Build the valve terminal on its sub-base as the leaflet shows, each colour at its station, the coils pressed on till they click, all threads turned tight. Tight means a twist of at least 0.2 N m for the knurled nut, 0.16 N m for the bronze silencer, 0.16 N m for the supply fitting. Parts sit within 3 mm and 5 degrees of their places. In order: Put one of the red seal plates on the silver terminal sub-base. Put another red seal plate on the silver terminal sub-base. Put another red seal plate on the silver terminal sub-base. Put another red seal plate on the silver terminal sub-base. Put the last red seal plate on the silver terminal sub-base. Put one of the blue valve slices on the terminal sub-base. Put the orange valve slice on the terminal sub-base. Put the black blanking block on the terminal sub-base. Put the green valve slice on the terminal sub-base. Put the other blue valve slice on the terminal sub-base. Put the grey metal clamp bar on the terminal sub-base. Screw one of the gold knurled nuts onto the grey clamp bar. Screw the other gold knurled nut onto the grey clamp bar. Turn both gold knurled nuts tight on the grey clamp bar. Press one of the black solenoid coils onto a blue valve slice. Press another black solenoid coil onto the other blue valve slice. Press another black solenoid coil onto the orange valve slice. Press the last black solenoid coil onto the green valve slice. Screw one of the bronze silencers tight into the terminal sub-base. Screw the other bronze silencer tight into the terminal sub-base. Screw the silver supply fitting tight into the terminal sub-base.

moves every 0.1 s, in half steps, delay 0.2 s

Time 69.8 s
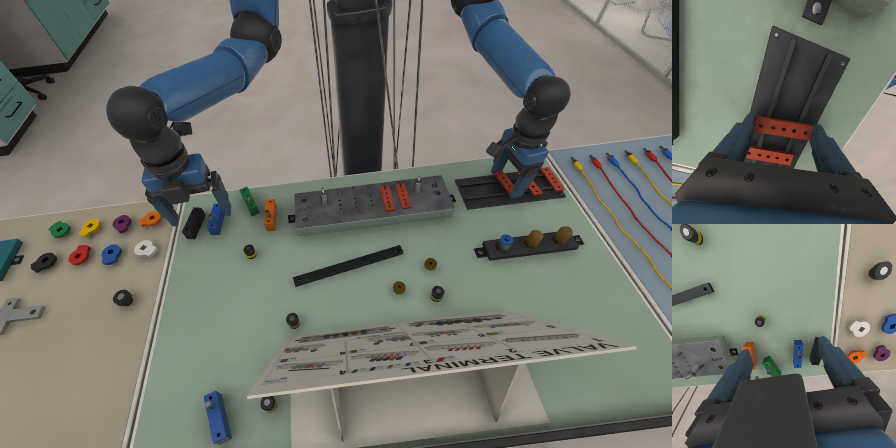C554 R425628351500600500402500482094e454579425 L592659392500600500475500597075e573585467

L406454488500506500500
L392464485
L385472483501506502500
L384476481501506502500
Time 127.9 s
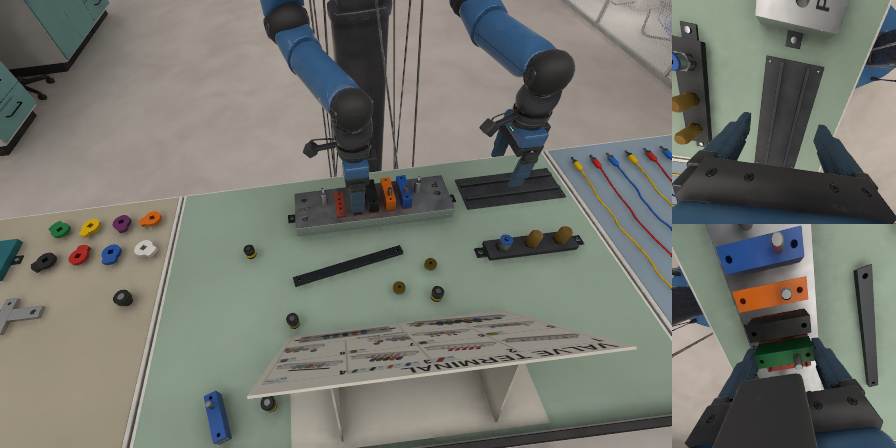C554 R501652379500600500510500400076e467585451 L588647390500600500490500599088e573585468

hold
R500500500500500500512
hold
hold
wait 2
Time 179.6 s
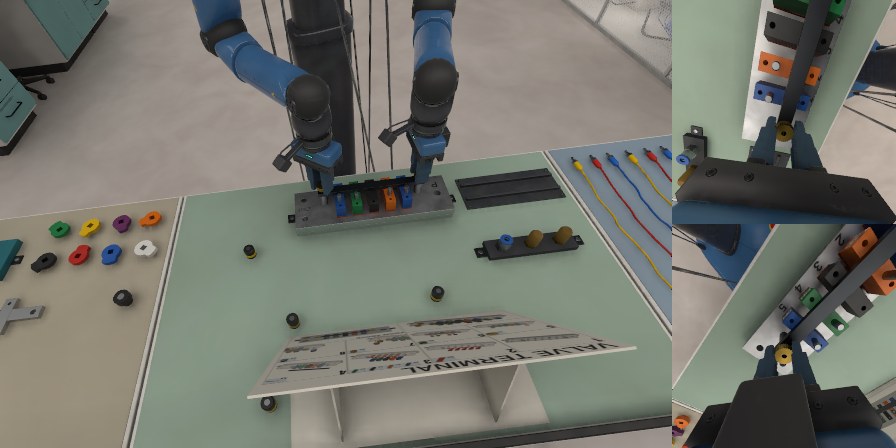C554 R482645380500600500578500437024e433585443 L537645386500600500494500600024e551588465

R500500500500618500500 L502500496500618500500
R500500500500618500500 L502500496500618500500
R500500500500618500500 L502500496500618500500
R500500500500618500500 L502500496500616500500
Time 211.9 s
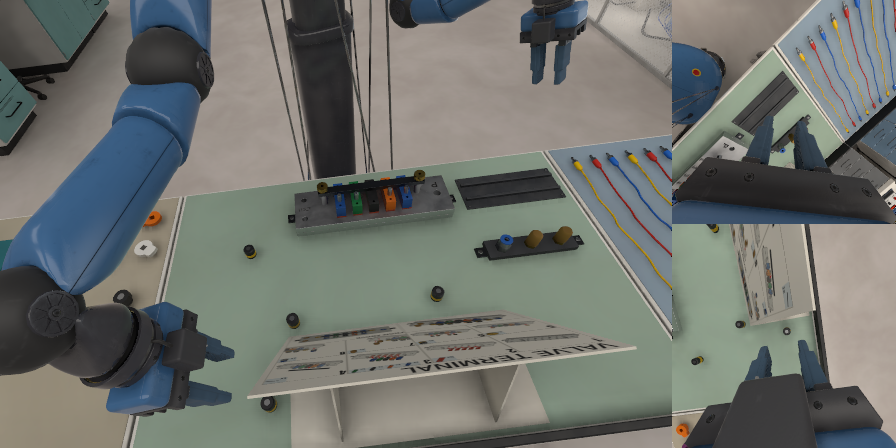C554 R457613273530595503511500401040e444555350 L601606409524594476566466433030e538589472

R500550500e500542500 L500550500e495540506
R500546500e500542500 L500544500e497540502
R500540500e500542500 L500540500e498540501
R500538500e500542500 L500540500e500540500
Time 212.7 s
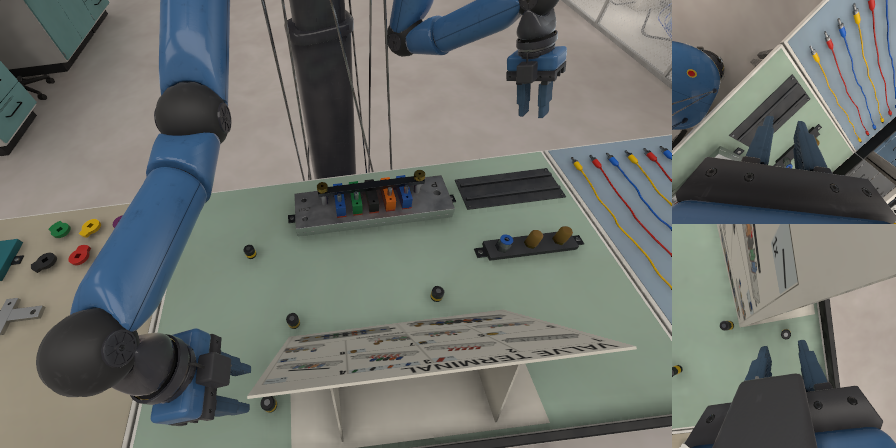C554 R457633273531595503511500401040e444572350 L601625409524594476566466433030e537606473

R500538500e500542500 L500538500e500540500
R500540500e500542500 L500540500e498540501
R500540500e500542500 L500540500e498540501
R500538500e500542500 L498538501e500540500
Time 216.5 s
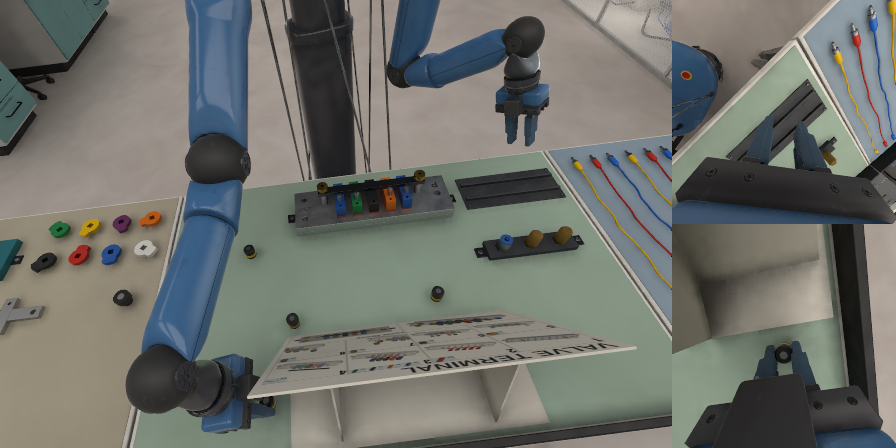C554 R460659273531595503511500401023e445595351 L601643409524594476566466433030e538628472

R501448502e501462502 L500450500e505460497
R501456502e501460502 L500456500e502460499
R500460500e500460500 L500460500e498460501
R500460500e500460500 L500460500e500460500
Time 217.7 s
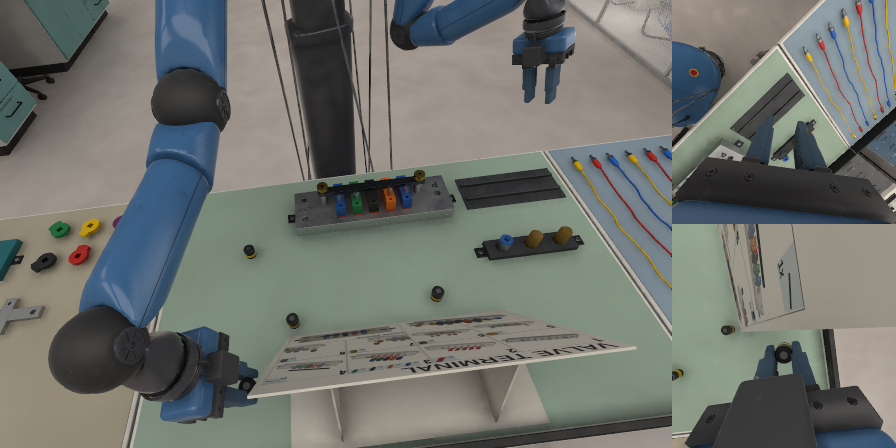C554 R460631273531595503511500401023e445568351 L601614409524594476566466433030e539602471

R500458500e501460502 L500460500e498460501
R501462502e500460500 L500462500e497458502
R501472502e502458499 L500470500e493456507
R500482500e502472499 L498482501e495470506
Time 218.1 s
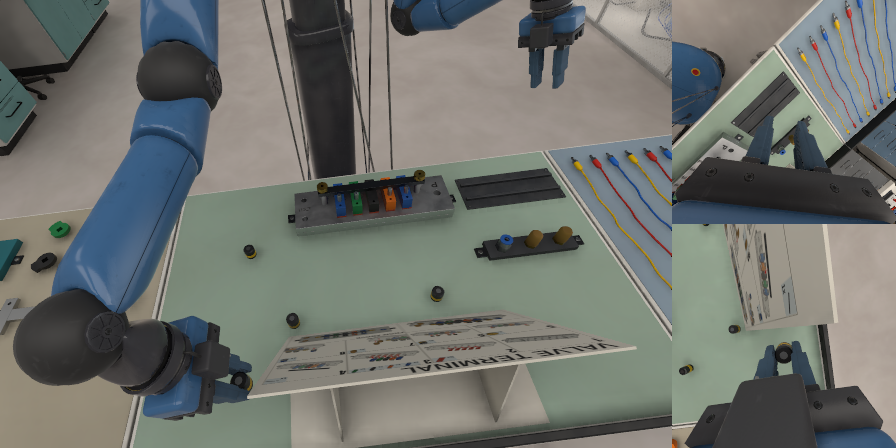C554 R460622273531595503510500401023e445559351 L601606409524594476566466433030e539593472

hold
L500498500
hold
R500498500
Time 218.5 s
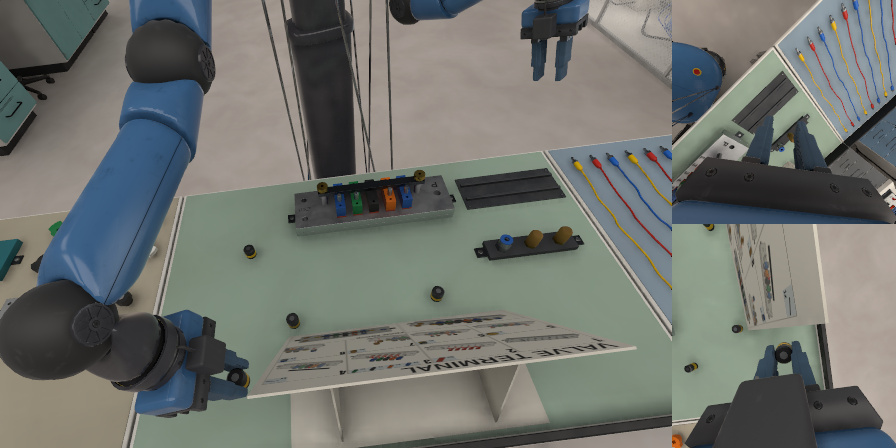C554 R460619273531595503511500401023e445553350 L601603409524594476566466433030e538587473

hold
R502496506500502500500
R507490520500506500500
R512490538500514500500
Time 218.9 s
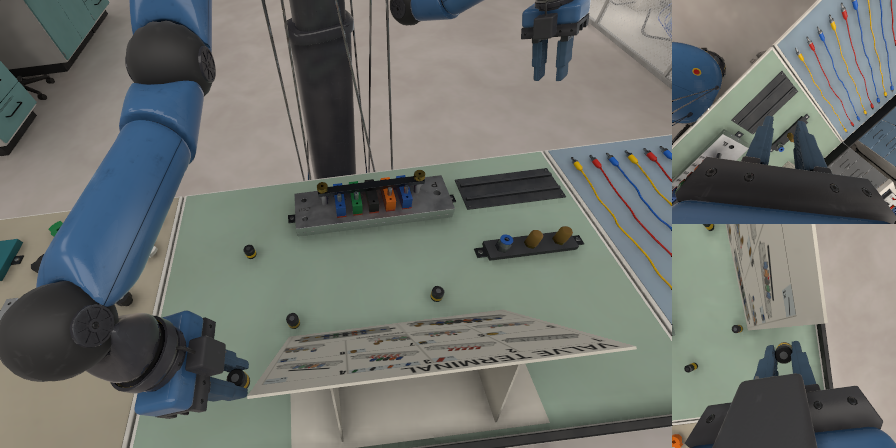C554 R460619273531595503510500401023e445553350 L601603409524594476566466433030e538587472

R521500561500522500500
R527508581500528500500
R528512593500536500500
R531516596502540499500
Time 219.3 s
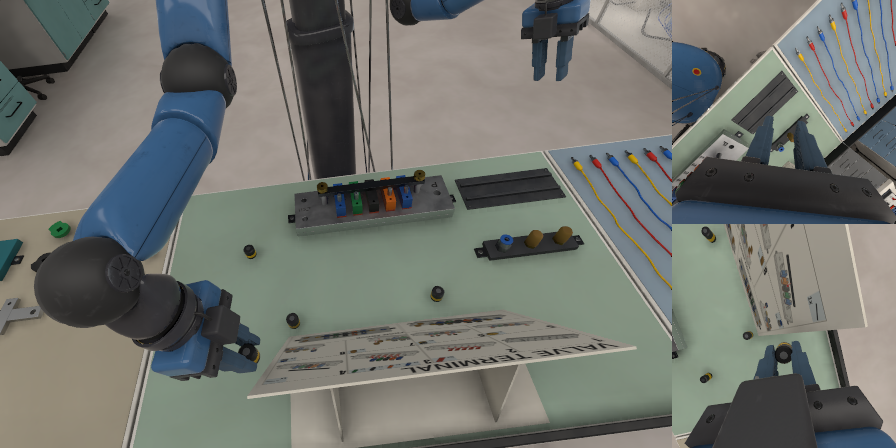C554 R463618283531595499498499400023e447565361 L601603409524594476566466433030e538587472

R532518597502542499500
R531518596502546499500
R531518596502548499500
R531518596500548500500
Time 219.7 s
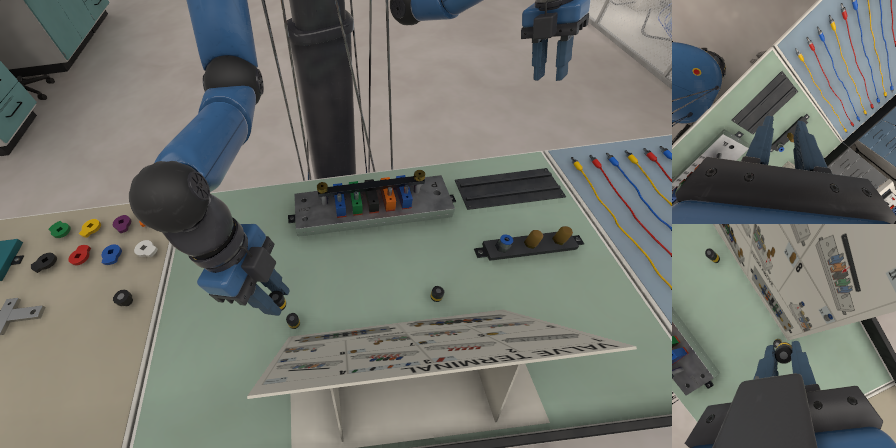C554 R470622304529595489467499406023e450581385 L601603409524594476566466433030e538587472

R529518594500548500500
R528516595502548499500
R528516595502550499500
R528518595500548500500
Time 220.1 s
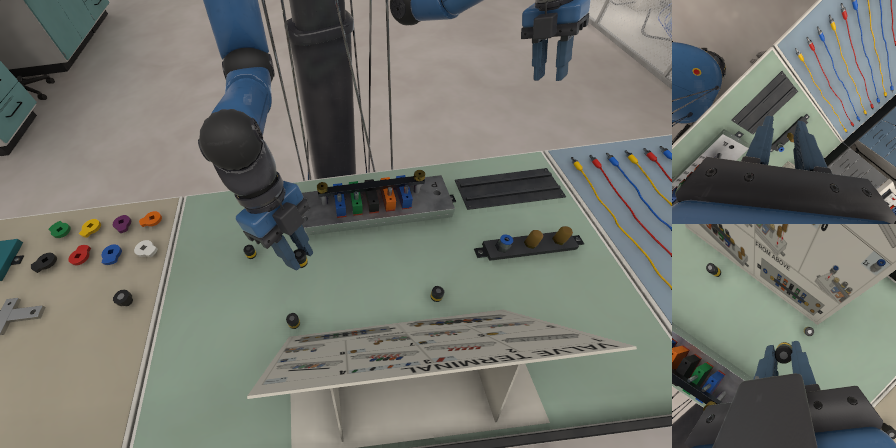C554 R477626325523595480435500424023e451588411 L601603409524594476566466433030e538587472

R528518595500546500500
R529516597500546497500
R529516597500544497500
R528518595500540500500
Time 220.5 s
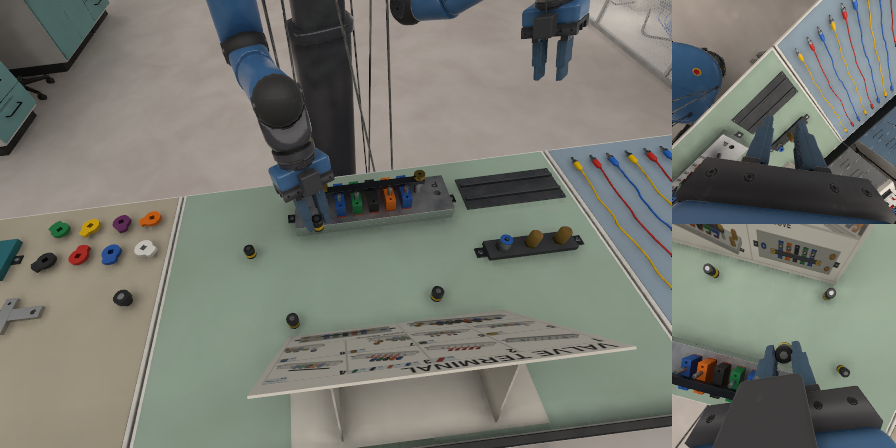C554 R483629346514595472412499453023e445588432 L601603409524594476566466433030e538587472

R528518593500538500500
R526520586502532499500
R519524565502522499500
R512526541502514499500
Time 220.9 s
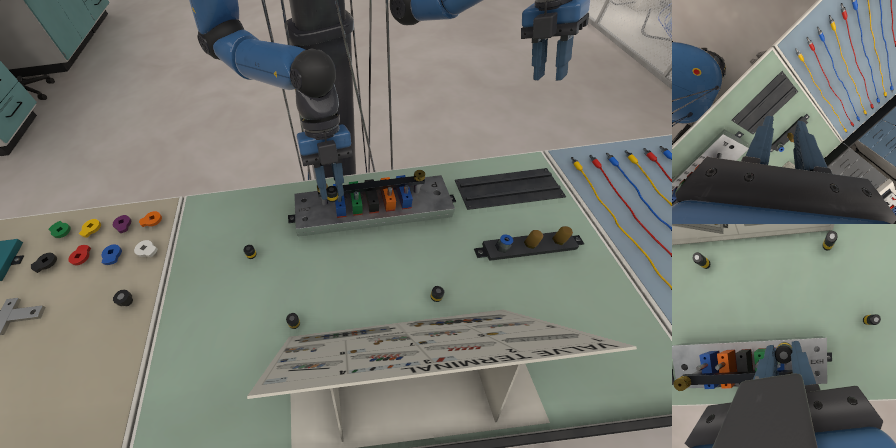C554 R489633367505595469402499481023e432585441 L601603409524594476566466433030e538587472

R505520518
R503514505502502499500
hold
R500502500
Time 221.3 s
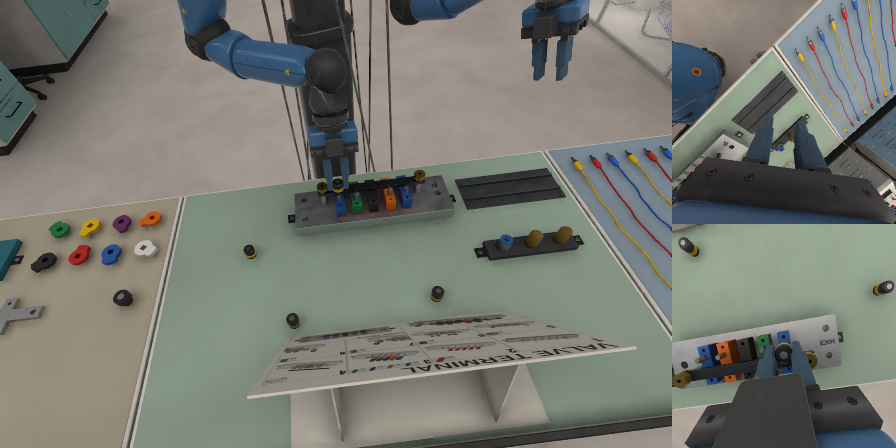C554 R492638375503595469401500490023e425584440 L601603409524594476566466433030e538587472

hold
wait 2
R499502498
R500506497
R502510499
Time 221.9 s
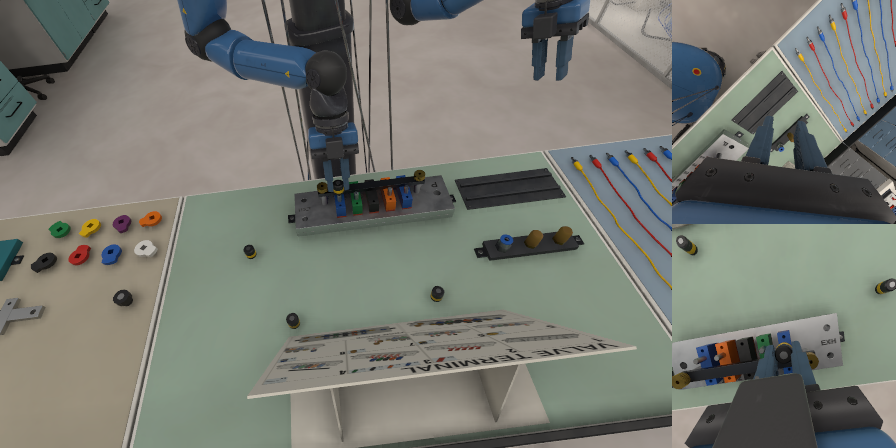C554 R492639375503595469401500490023e425584440 L601603409524594476566466433030e538587472

R500510500
R500510500
R500510500
R500510500
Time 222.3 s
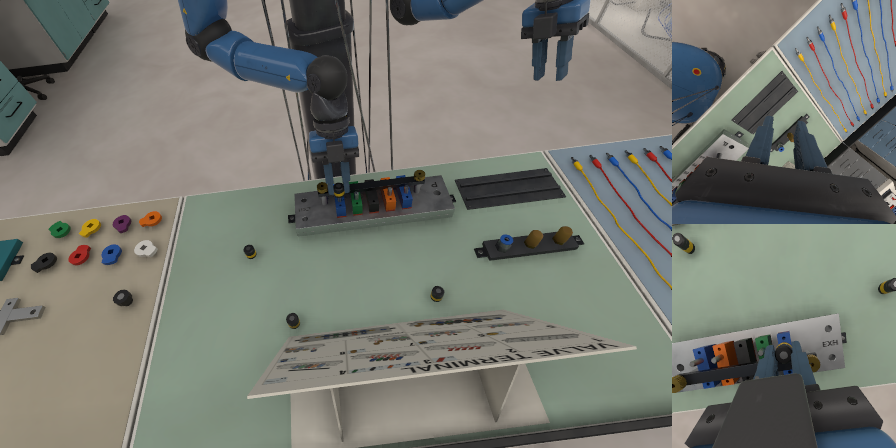C554 R492641374503595469401500490023e426584440 L601603409524594476566466433030e538587472

R500510500
R500510500
R500510500
R500510500
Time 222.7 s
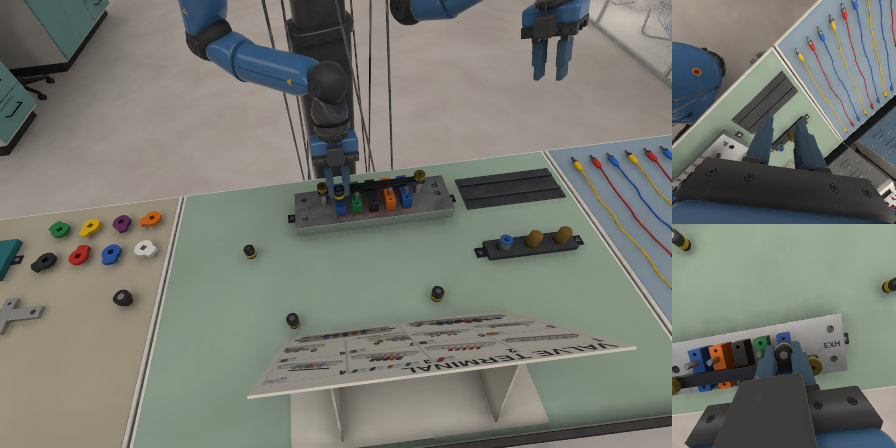C554 R492644374503595469401500490023e426584440 L601603409524594476566466433030e538587472

R500510500
R500510500
R500510500
R500514500
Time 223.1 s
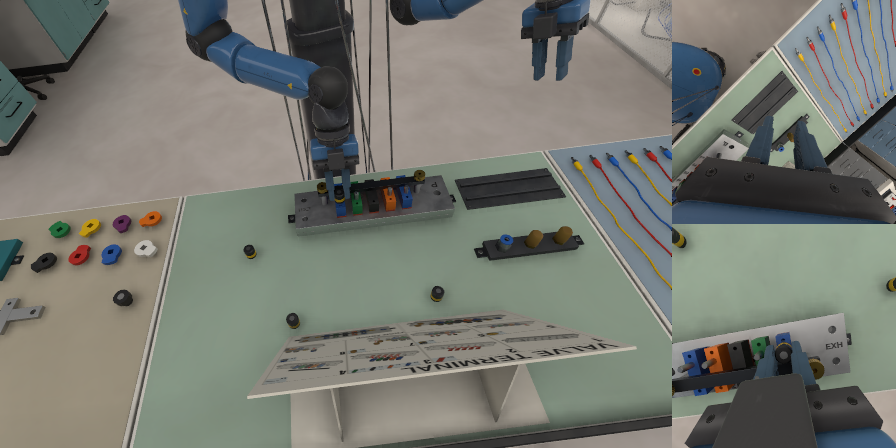C554 R492646374503595469400500490023e426584440 L601603409524594476566466433030e538587472

R500518500
hold
hold
R500506500
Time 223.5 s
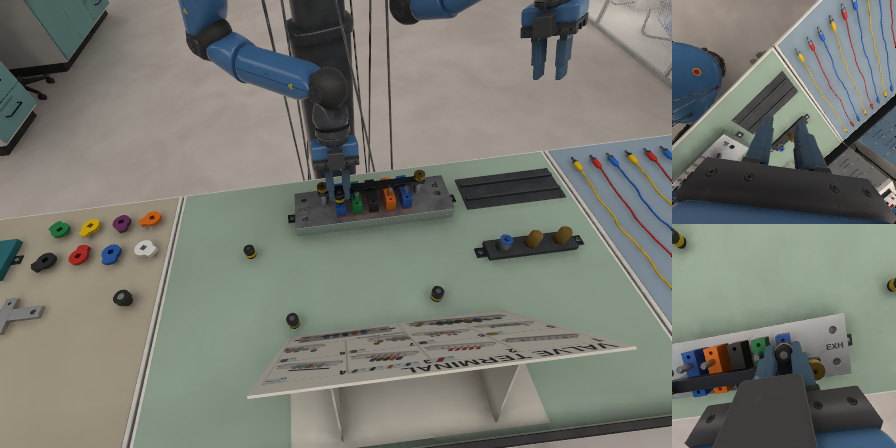C554 R492646374503595468400500490023e426584439 L601603409524594476566466433030e538587472

R498496501
R498494501
hold
hold
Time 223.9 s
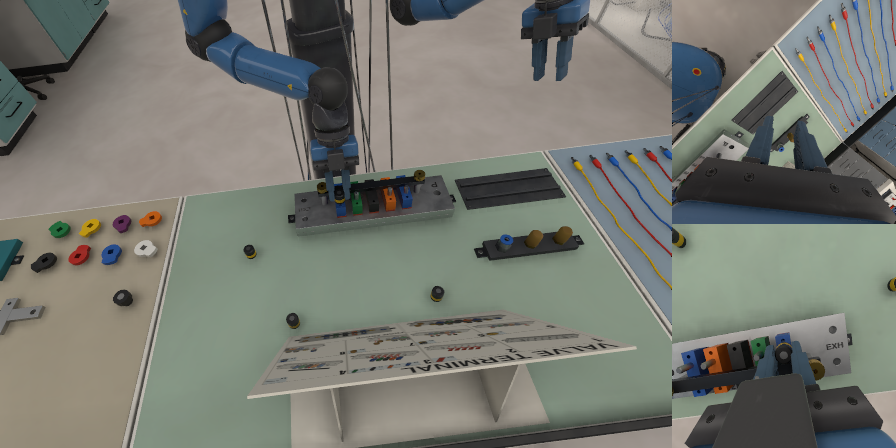C554 R492646374503595469400500490023e426584440 L601603409524594476566466433030e538587472

R500496500
R500500500500500500510
R500500500500500500508
hold
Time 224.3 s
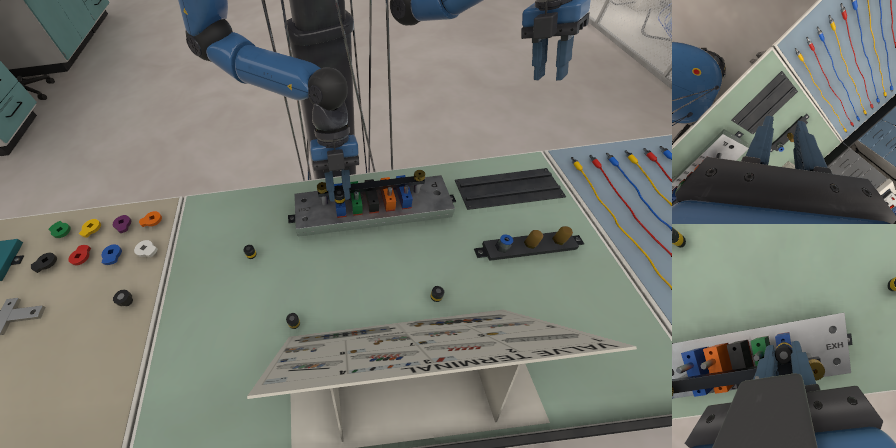C554 R492646374503595469400500490023e426584440 L601602409524594476566466433030e538587472

hold
hold
hold
R500496503
R500478503
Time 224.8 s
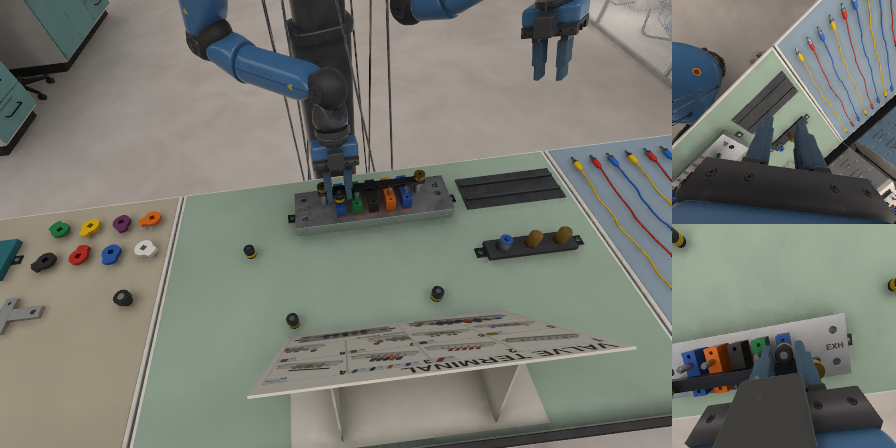C554 R492646374503595469400500490031e426584440 L601603409524594476566466433030e538587472

R498464497500500500511
R492468479502498499500
R486482459506498498500
R478500430510498500500
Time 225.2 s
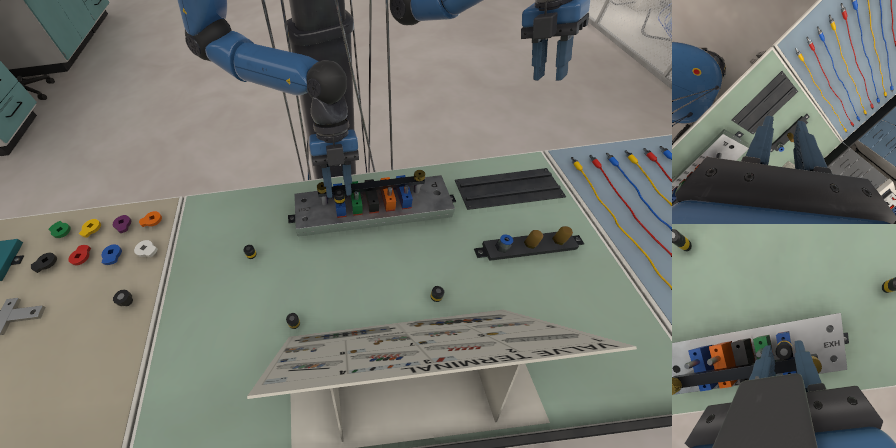C554 R492642374503595469401500490031e426584440 L601603409524594476566466433030e538587472

R466514406512498504500
R461520395513498505500
R461522393515498504500
R461522393518496502500
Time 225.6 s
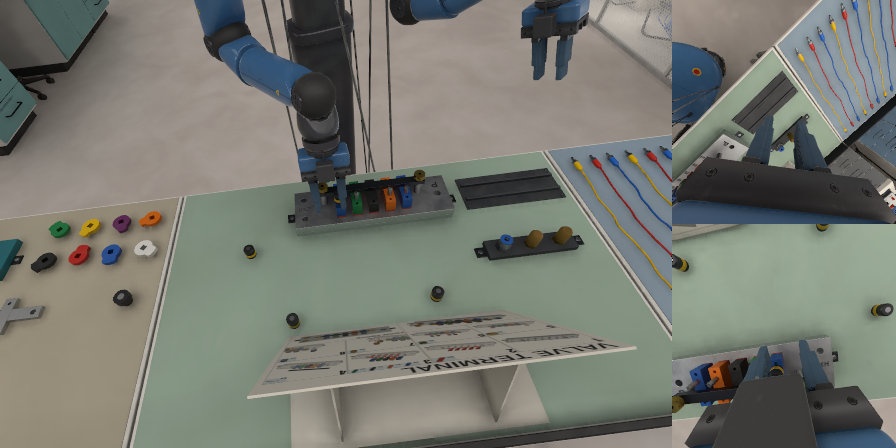C554 R486641360504597476401501488042e437586439 L601603409524594476566466433030e538587472

R460520394520496501500
R460520394517496503500
R461520395513498505500
R463518402511500505500
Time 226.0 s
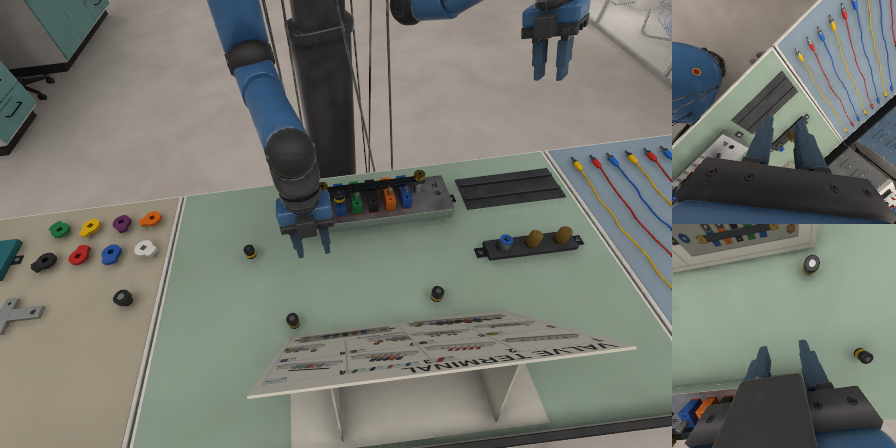C554 R477646336503599490401502486042e450588418 L601603409524594476566466433030e538587472

R467516411508500504500
R477518436505500504500
R486518459
R493518483
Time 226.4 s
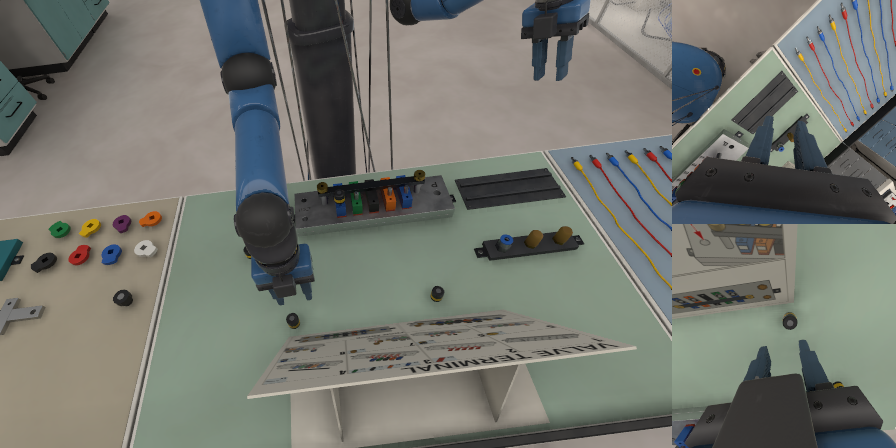C554 R469651315501600499401501485042e454584394 L601603409524594476566466433030e538587472

R498514497
R501508502
hold
hold
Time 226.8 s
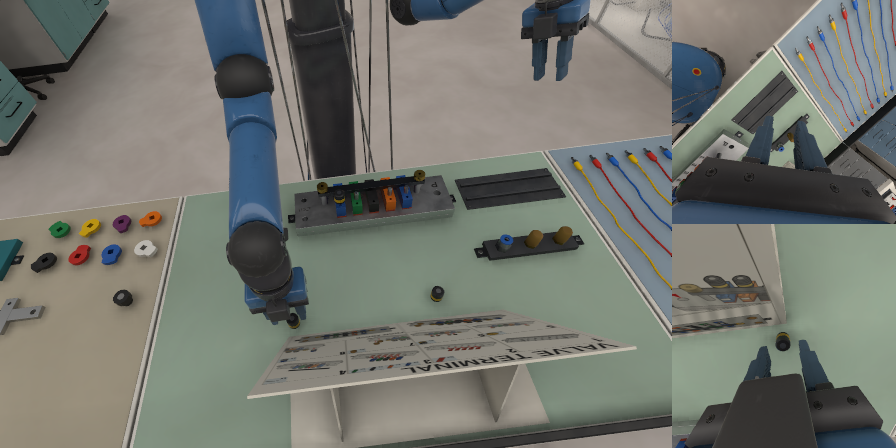C554 R467655309500600500401500485042e455581387 L601603409524594476566466433030e538587472

hold
R501508502
R504518502
R504526502
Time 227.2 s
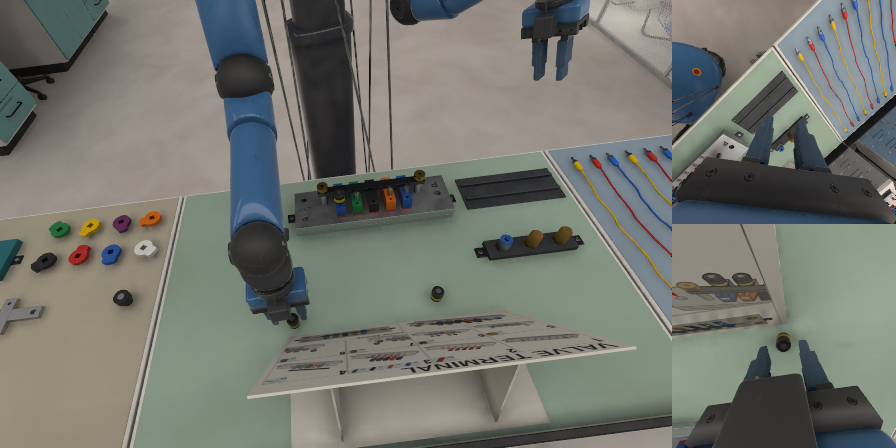C554 R467655309500600500401500485042e455581387 L601603409524594476566466433030e538587472

R501528502500498500500
R500524500
R500516500500500500500
R500508500
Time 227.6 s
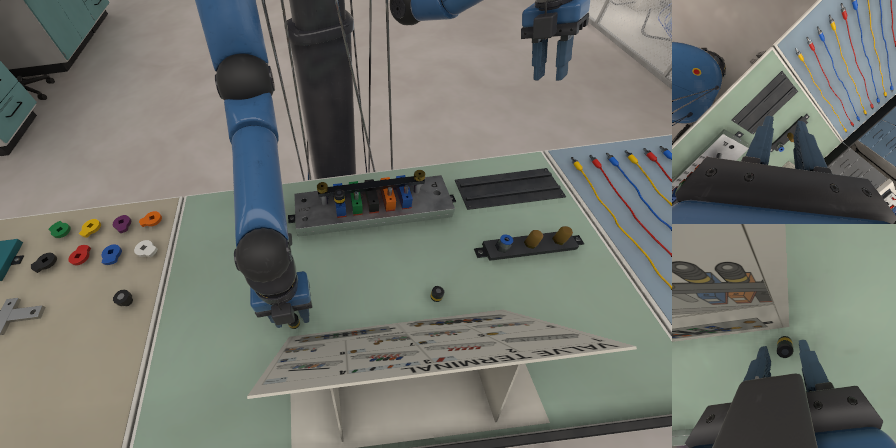C554 R468660310500600500401500484042e455581386 L601603409524594476566466433030e538587472

hold
hold
R500498500500500500471
hold
R500500500
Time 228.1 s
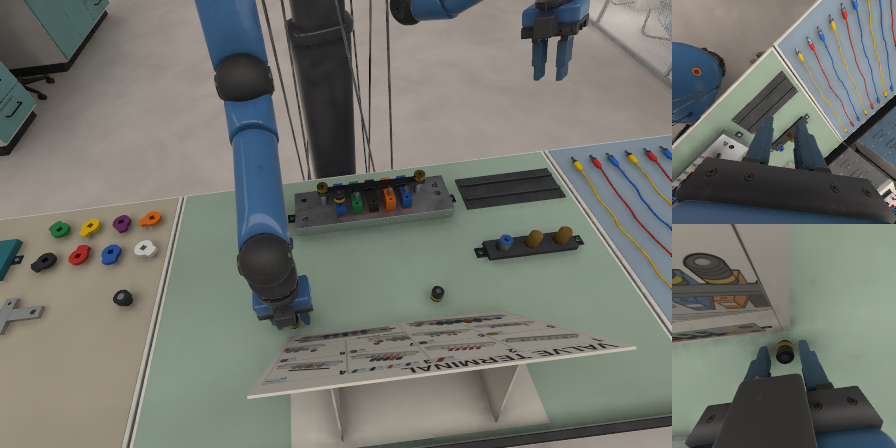C554 R468663309500600500401500484042e455580385 L601603409524594476566466433030e538587472

hold
hold
hold
hold
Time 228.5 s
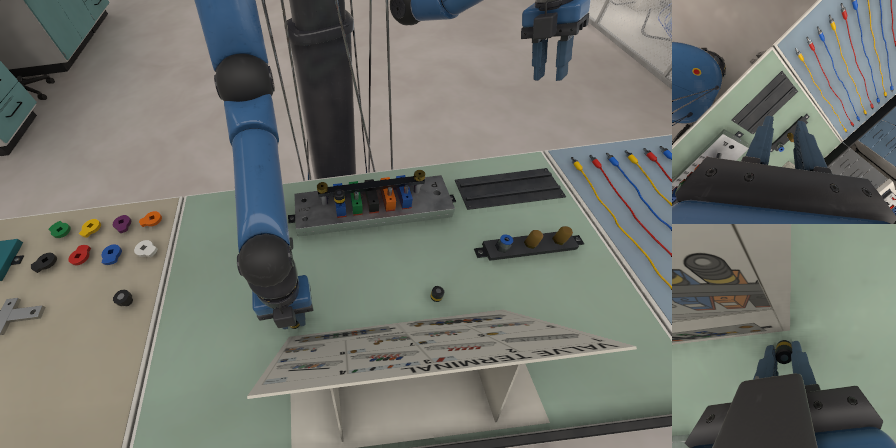C554 R468663309500600500401500484023e455580385 L601603409524594476566466433030e538587472

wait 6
R507486510500496500500
R519472523500488500500
R541466547500476500500
R560466568500464500500
R572468582500454500500
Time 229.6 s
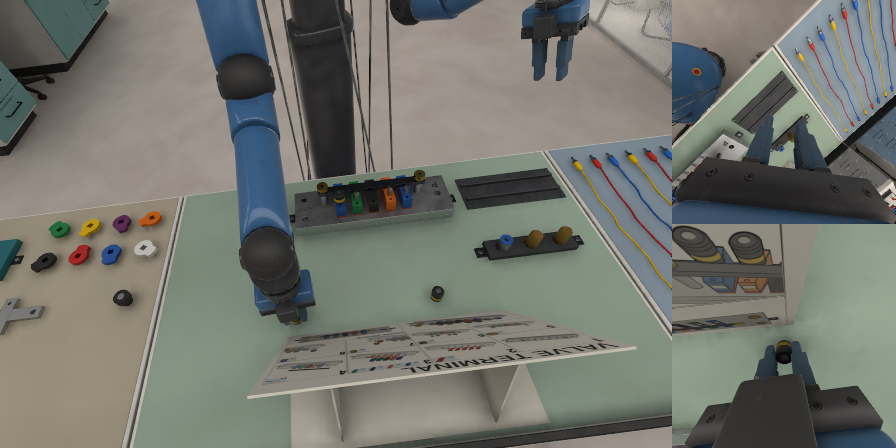C554 R469660312500600500402500480023e455582388 L601603409524594476566466433030e538587472

R577470585502446499500
R577472585503442500500
R577472585503440500500
R577470585502438499500
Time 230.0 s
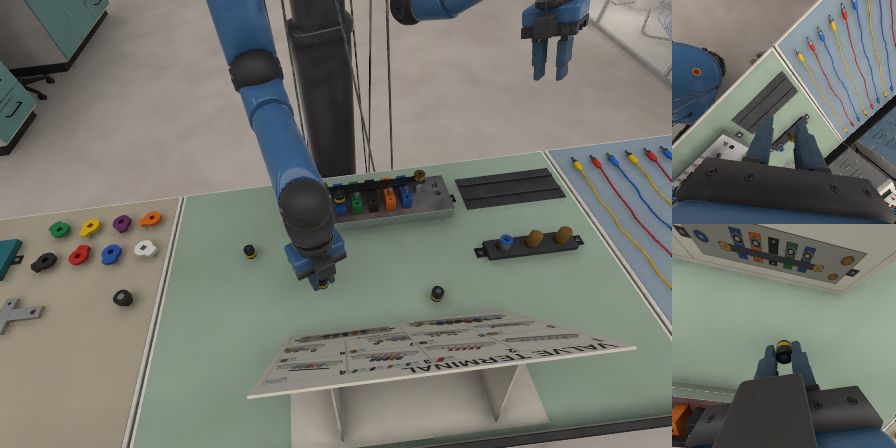C554 R484652328500600499414500449023e456586403 L601603409524594476566466433030e538587472

R576470588502436499500
R576470588502436499500
R578470587502438499500
R578470587502442499500
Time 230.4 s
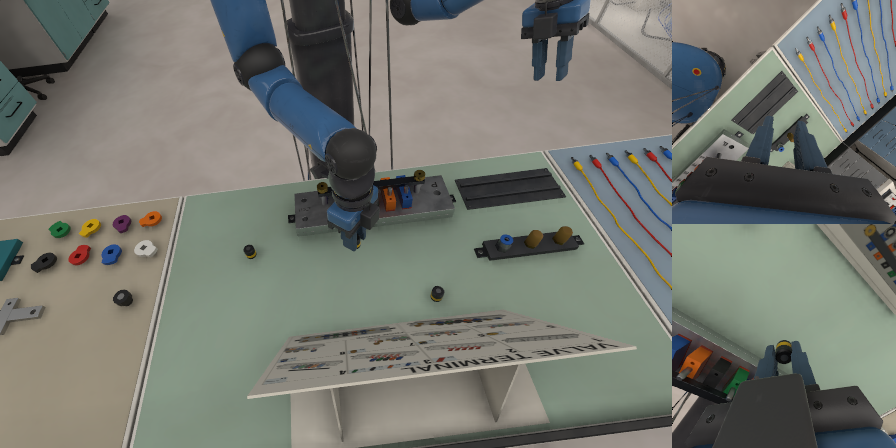C554 R501646347499600500446499416023e456588413 L601603409524594476566466433030e538587472

R577470585502446499500
R572472582502452499500
R565476572502460499500
R548490552502474499500
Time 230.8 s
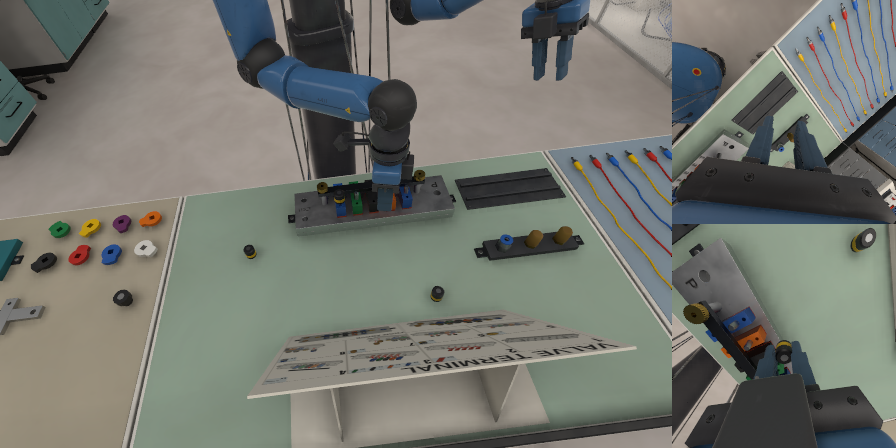C554 R518639366500600500488499401023e457588416 L601603409524594476566466433030e538587472

R531502534500486500500
R514512517500494500500
R503512505
R500508500
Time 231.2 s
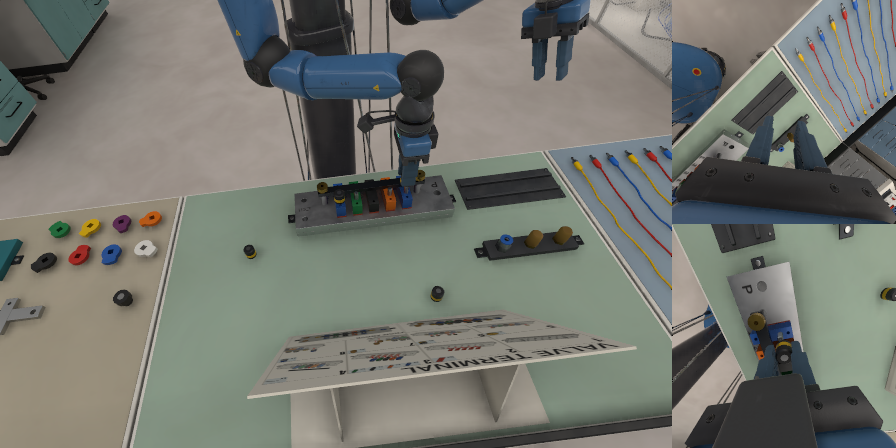C554 R529637378500600499509500400023e460588416 L601603409524594476566466433030e538587472

hold
hold
hold
R500500500
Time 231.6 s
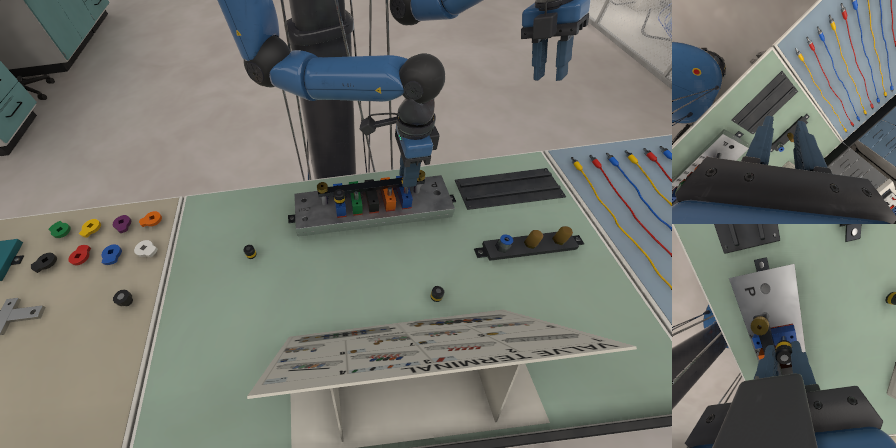C554 R530639378500600500510500400023e460588417 L601603409524594476566466433030e538587472

R500504500
R500508500
R500510500
R500510500
R500510500
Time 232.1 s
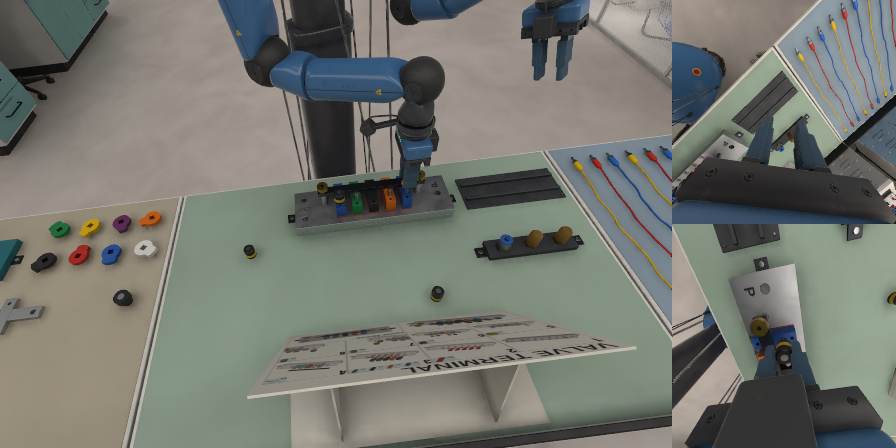C554 R530640378500600500510500400023e460588417 L601603409524594476566466433030e538587472

R498512501
R500512500
R500510500
R500510500
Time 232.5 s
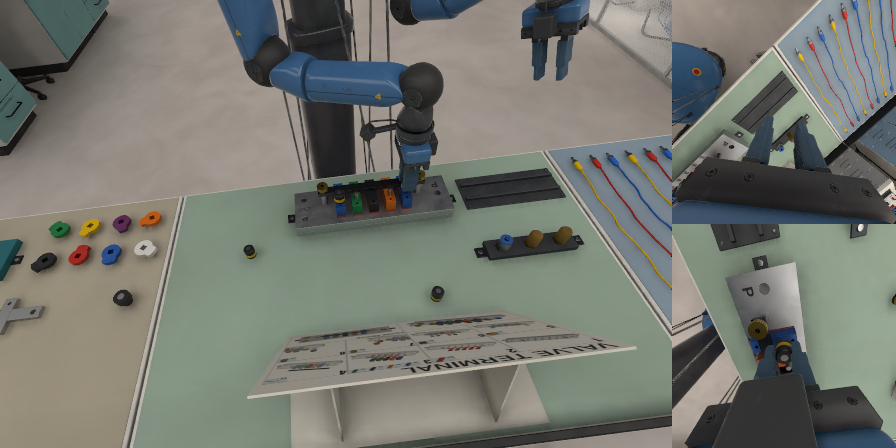C554 R529643378500600500510500400023e460588417 L601603409524594476566466433030e538587472

R500510500
R500510500
R500510500
R500510500
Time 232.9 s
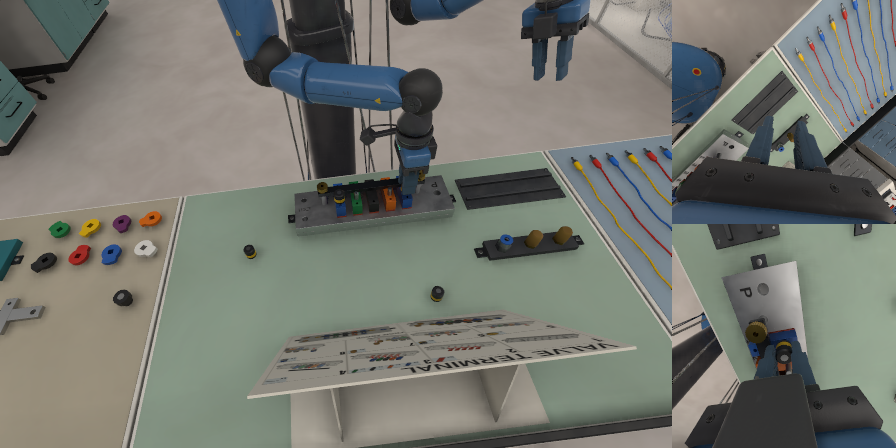C554 R530645378500600500510500400023e459588417 L601603409524594476566466433030e538587472

R500514500
R500516500
hold
R500516500
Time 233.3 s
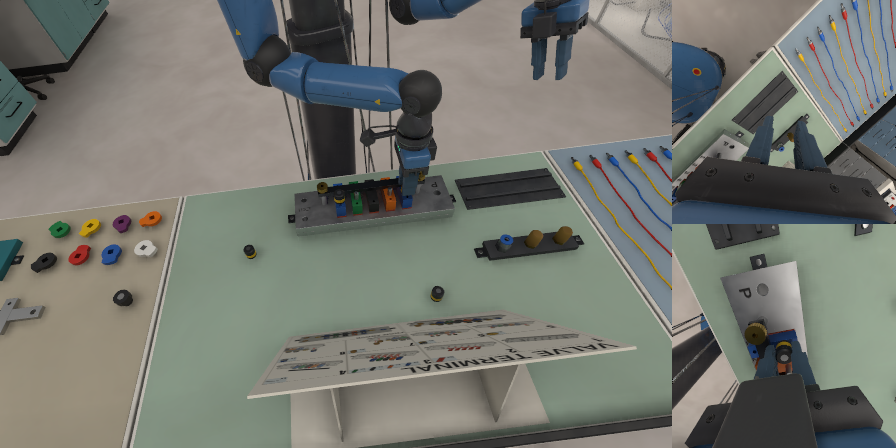C554 R530646378500600499510499400023e460588417 L601602409524594476566466433030e538587472

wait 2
R498504501
R498496501
R500494500
hold
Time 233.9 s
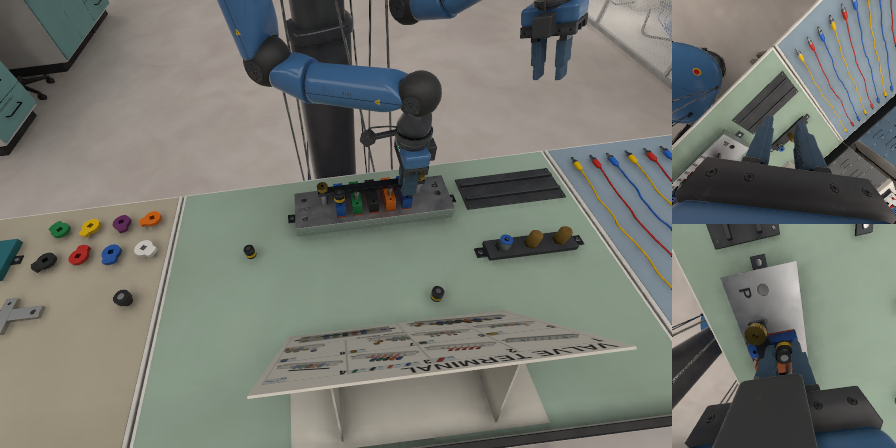C554 R530646378500600499510499400023e459588417 L601603409524594476566466433030e538587472

R500494500
hold
hold
R500496500
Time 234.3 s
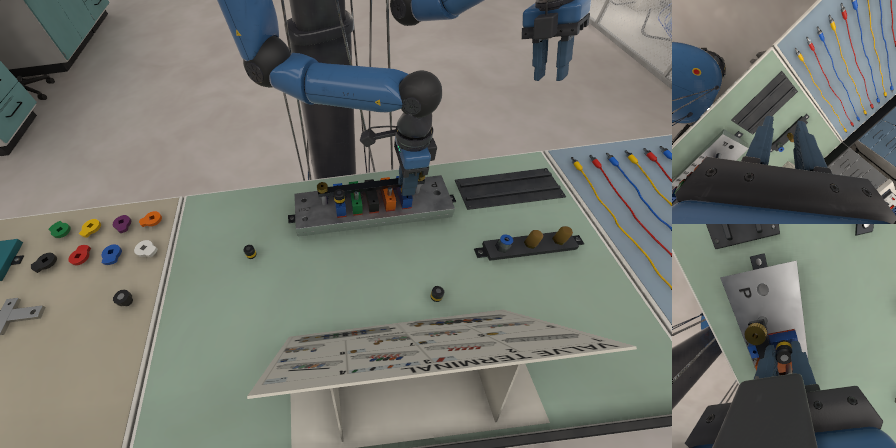C554 R530646378500600500510500400023e459588417 L601603409524594476566466433030e538587472

R500498500500500500510
R500500500500500500508
hold
hold
hold
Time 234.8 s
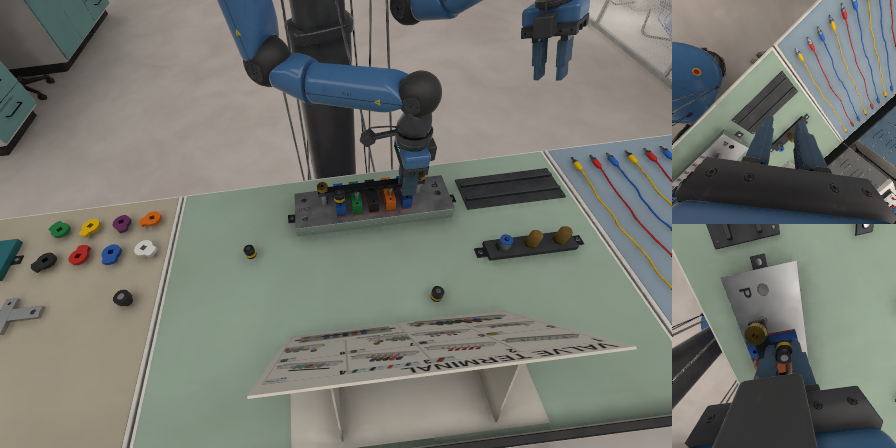C554 R530646378500600500510500400023e459588417 L601603409524594476566466433030e538587472

hold
R498496501
R498474501
R500452500
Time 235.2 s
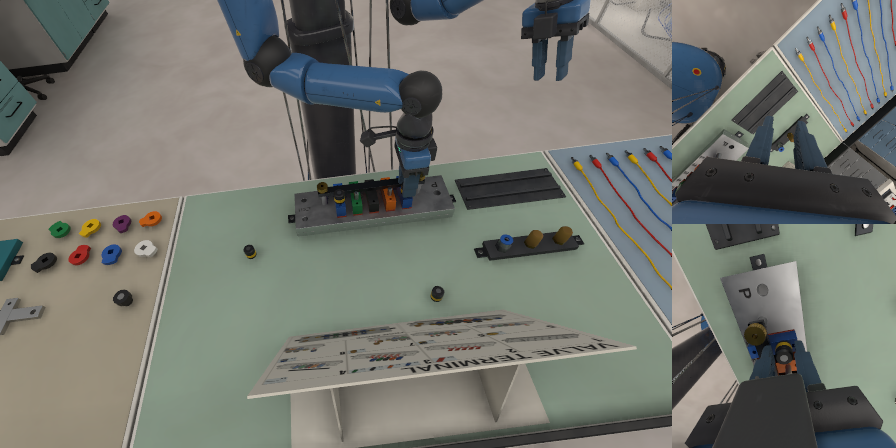C554 R530646378500600500510500400031e460588417 L601603409524594476566466433030e538587472

R500448500
R500458500
R500476500
hold
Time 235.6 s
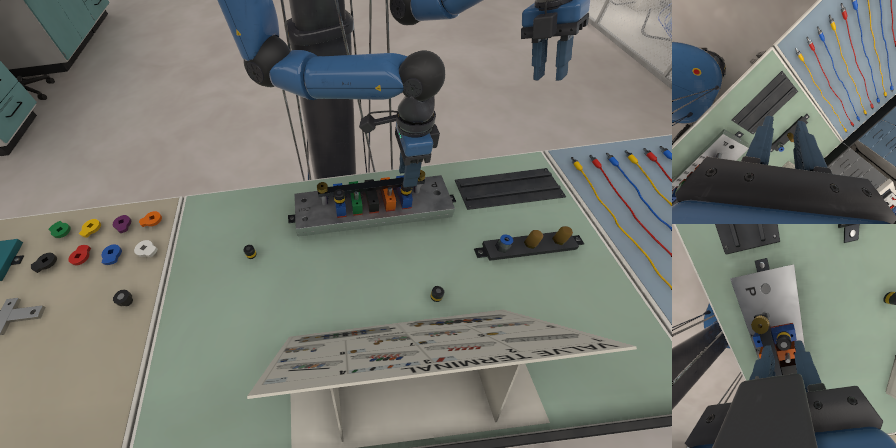C554 R529636378500600500510500400031e460588417 L601603409524594476566466433030e538587472

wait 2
L500500500
R500502500 L500502500
L500504500
hold
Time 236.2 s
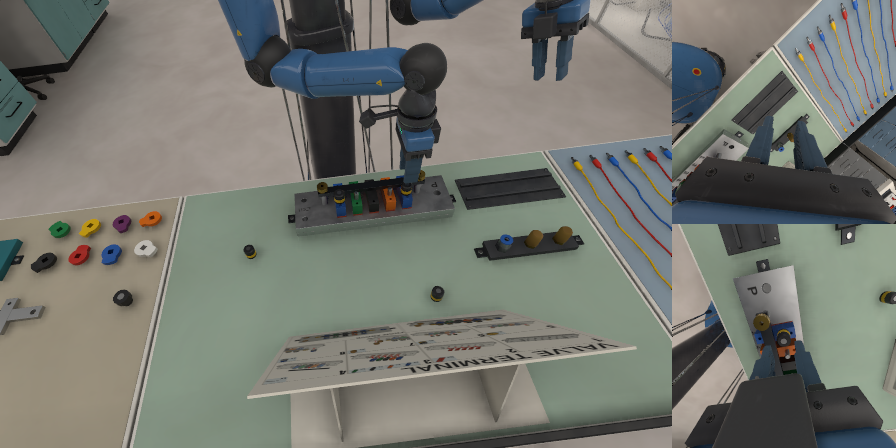C554 R530635378500600500510500400031e460588416 L601603409524594476566466433030e538587472

hold
hold
B500500493
B498500478
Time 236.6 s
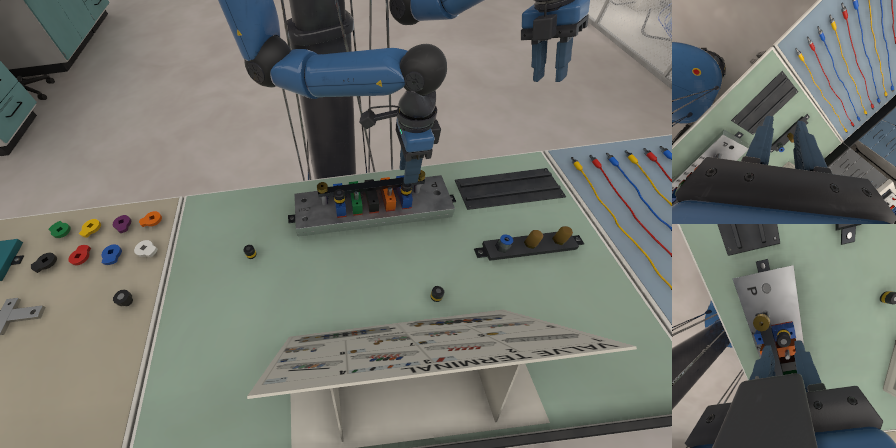C554 R530635378500600500510500400031e460588416 L601603409524594476566466433030e538587472

B496500462
R498500501 B495501448
B494501439
B494501435
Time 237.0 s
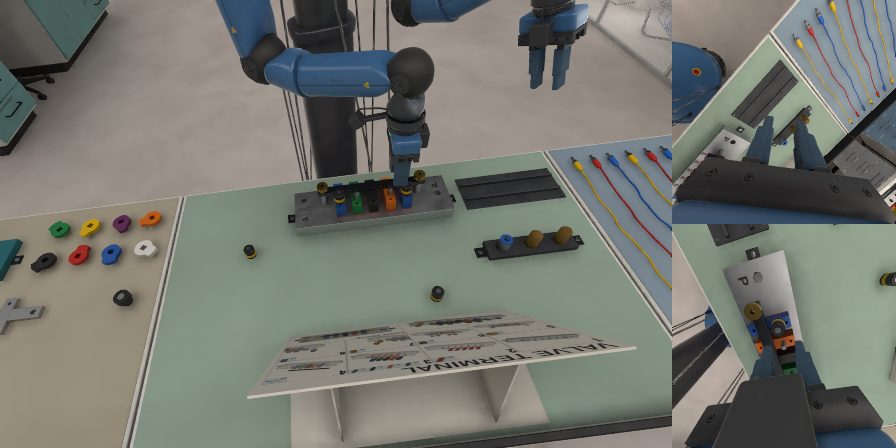C554 R522635376500600500501500400031e457588419 L596603401521594474561466428030e538587470

B494501437
B494501443
B495501455
B497501470
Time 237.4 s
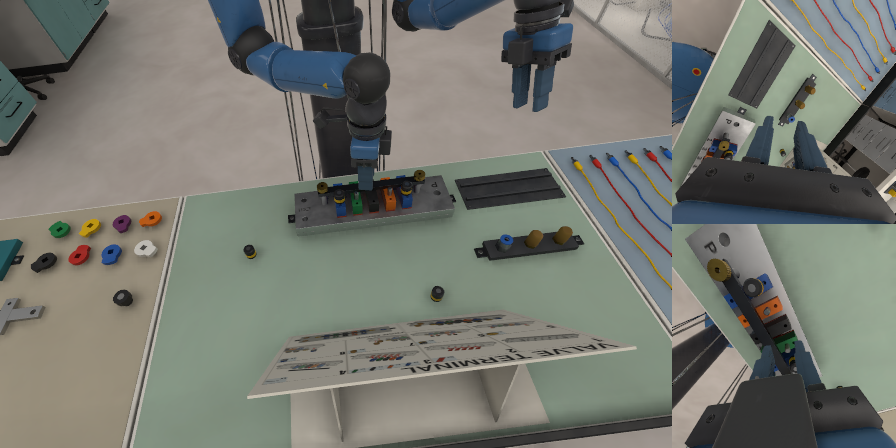C554 R505635375500600500482500402031e450588429 L582603385516594470546466418030e539587464

hold
hold
hold
hold
